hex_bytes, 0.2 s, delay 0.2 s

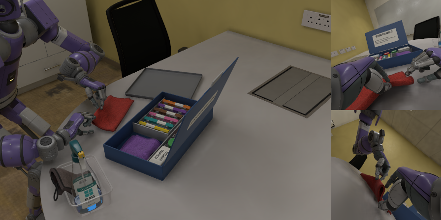R -336 809 1111, 59 57 57, 19 -79 59, 27, tips 15 18 124, 15 75 126, 6 44 74, -10 41 66. L -315 786 1205, 20 90 -40, -92 31 23, 0, tips 18 -39 124, 20 -56 125, 6 -45 62, -10 -43 56. Base. Camera 847, -2 56 83, 100 4 0

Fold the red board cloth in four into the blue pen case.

8008008007FF80880BB7D8008008008008008008008008008008008008017FB7FB800800800FFF800800800800800800800800800800800800800800800
